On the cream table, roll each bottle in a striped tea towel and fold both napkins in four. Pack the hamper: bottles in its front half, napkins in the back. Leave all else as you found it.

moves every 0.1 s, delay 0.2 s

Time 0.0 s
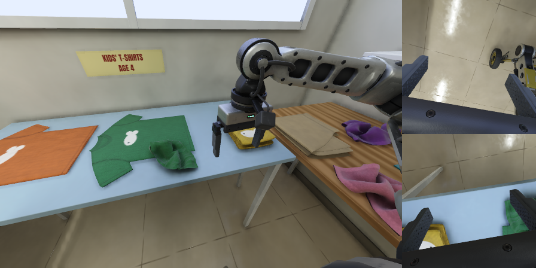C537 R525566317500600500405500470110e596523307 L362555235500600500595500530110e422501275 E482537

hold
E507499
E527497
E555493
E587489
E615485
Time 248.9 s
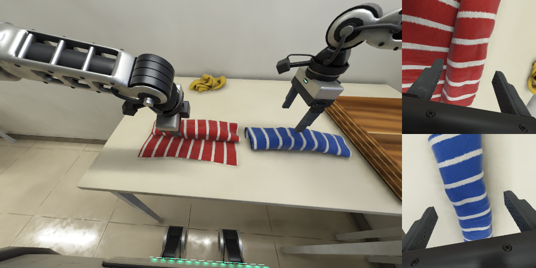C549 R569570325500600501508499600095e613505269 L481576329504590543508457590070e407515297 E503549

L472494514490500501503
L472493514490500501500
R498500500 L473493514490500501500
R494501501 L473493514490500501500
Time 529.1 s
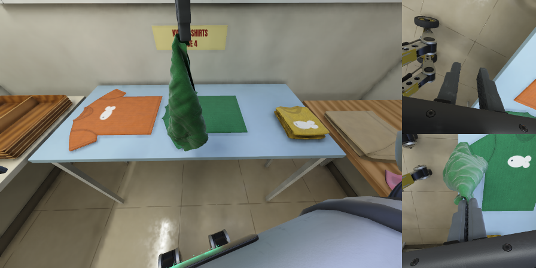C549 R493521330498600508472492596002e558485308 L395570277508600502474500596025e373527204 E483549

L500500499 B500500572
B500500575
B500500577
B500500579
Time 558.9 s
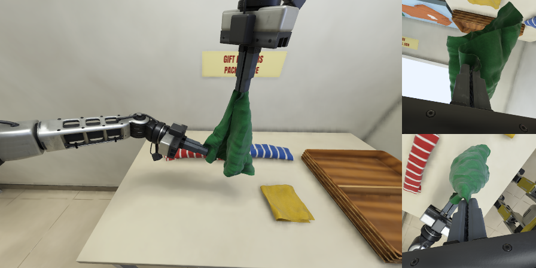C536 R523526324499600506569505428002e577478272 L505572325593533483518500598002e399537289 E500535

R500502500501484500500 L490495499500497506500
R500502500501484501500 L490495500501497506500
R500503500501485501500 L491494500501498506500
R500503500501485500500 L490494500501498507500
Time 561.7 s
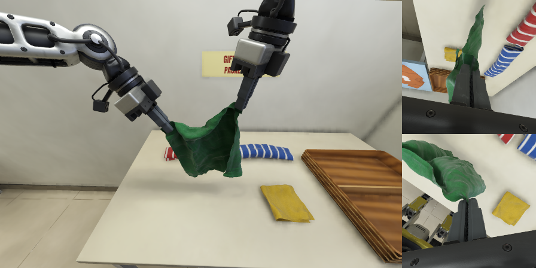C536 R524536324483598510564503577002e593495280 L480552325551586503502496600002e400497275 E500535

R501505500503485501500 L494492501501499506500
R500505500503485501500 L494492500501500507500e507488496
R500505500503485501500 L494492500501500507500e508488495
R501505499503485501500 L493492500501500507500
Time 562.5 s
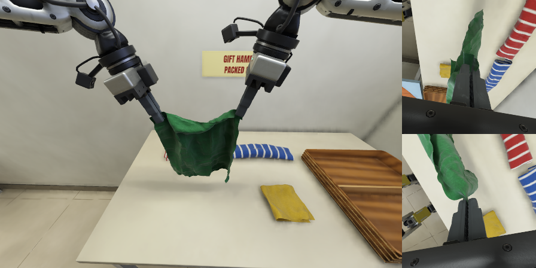C536 R525540324477597510522495597002e598501281 L474544326533594506501493600002e405489272 E500535

R500503500501492500500e502500499 L497496500501499504500
R500501500501495500500 L497497500
R500501500501497500500 L499498500500500501500
R500501500
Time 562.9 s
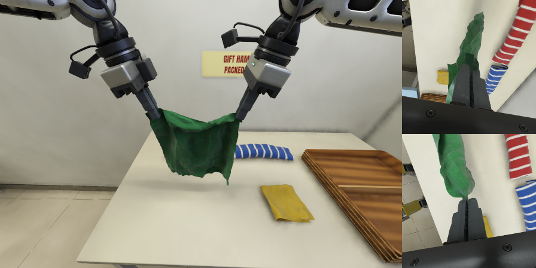C536 R525542324475596510508492599002e599502281 L472543326526596508501492600002e407487271 E500535

hold
hold
hold
hold
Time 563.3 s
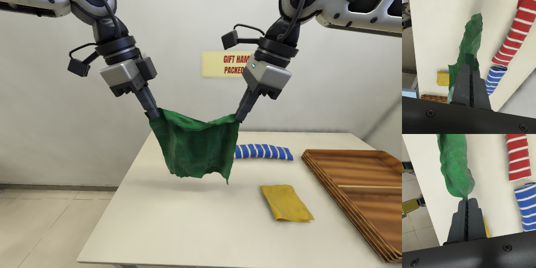C536 R525542324475596510506492599002e599502281 L472542326526596508501492600002e407487271 E500535

hold
hold
hold
hold
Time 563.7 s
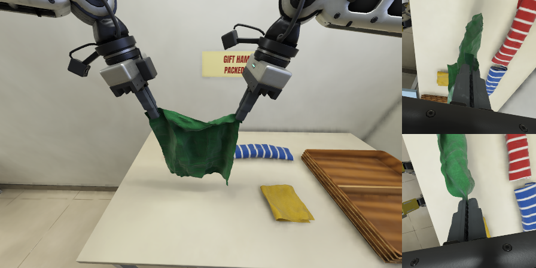C536 R525542324475596510506492599002e599502281 L472542326526596508501492600002e407487271 E500535

hold
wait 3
R501500500 L499500500
R502500500 L498500500
R503500500 L497500500
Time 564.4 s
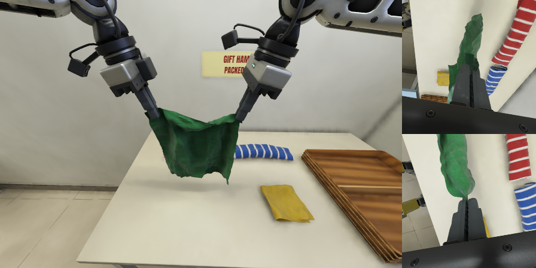C536 R525542324475596510506492599002e599502281 L472542326526596508501492600002e407487271 E500535

R503500500 L496500500e495505501
R504500500 L495500500e493507502
R505500499 L495501500e493507501
R505500499 L495500500
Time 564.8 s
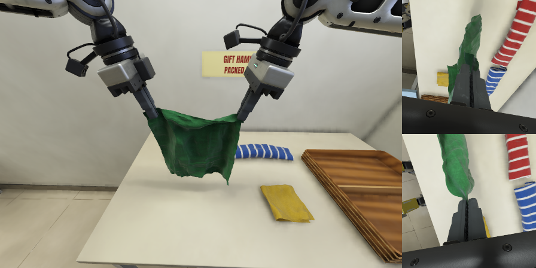C536 R526542324475596510506492599002e600503280 L471542326526596508502492600002e405488271 E500535

R504499500 L496500500
R503499500 L497499501
R502500500 L498500500
hold
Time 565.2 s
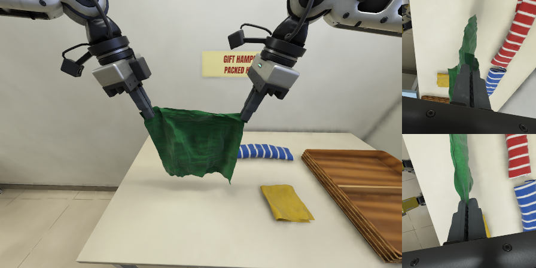C536 R528542324475596510506492599002e601503280 L469542326526596508501492600002e403490271 E500535

hold
hold
hold
hold
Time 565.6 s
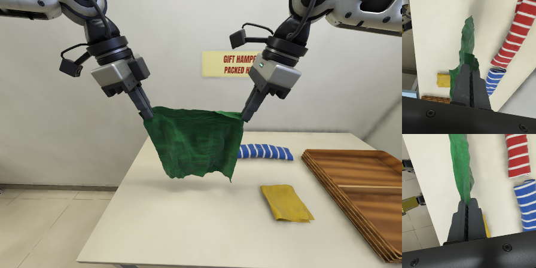C536 R528542324475596510506492599002e601503279 L469542326526596508501492600002e403490271 E500535

hold
hold
hold
E500509
E500531
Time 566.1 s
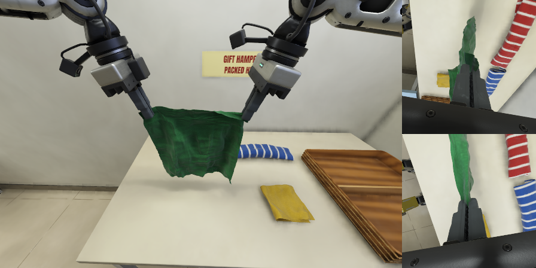C536 R528542324475596510506492599002e601503279 L469542326526596508501492600002e403490271 E500535

E500557
E500571
E500564
R501500500
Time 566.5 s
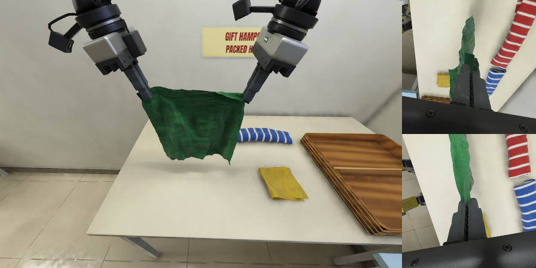C547 R528538325475596510506492599002e601499281 L469538327526596508501492600002e403485272 E500546

hold
hold
R500500500
hold
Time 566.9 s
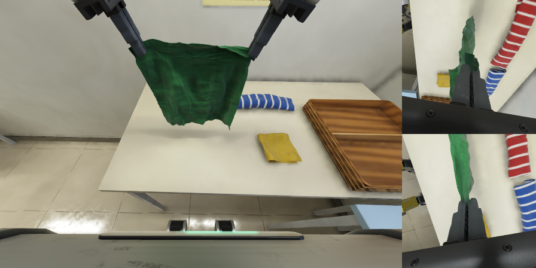C555 R528535327475596510506492599002e601496283 L469535329526596508501492600002e403483274 E500554

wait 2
R500502497 L500501498
R500503494 L500503495
R500505491499500500500 L499506491499500500500
R500507488 L499508488
R499510485498499500500 L499509485499501500500
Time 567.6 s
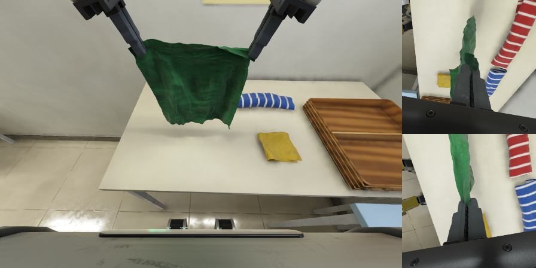C555 R528536325475596510506492599002e602497282 L469536327526596507502492600002e402483273 E500554

R500512482 L499511482498501500500
R500512481498500500500 L499512481
R500512481498500500500 L499512481498500500500
R499512481498499500500 L499512481498500500500
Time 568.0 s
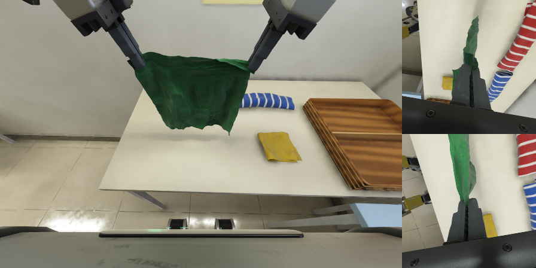C555 R528541318474596507505494600002e605499280 L468541320526597505503494600002e398485271 E500554

R499512481498499500500 L499512481498500500500
R500512481 L499512481498501500500e490509497
R500512481498500500500 L499512481e490510498
R500512482 L499512481498500500500e492506496
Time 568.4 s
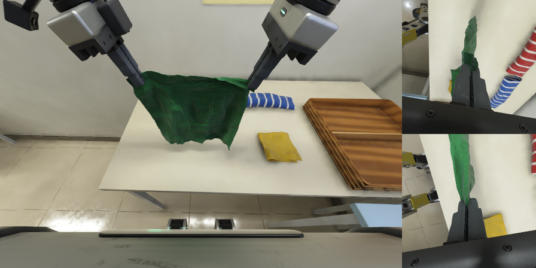C555 R528546310474596505505497600002e608501278 L468546312526597502503497600002e395487269 E500554

R499513482498499500500 L499512482498500500500
R500515484 L499514484
R500517487e503502497 L499517487499501500500
R500519490499500500500 L499520491
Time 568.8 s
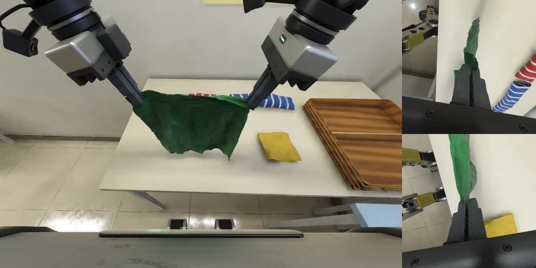C555 R527552302474597502504499600002e610503277 L468552304526597500503499600002e391490267 E500554

R500520494 L499521494
R500520500 L500520500e497513509
R501519506 L500519506
R501515513 L500515513
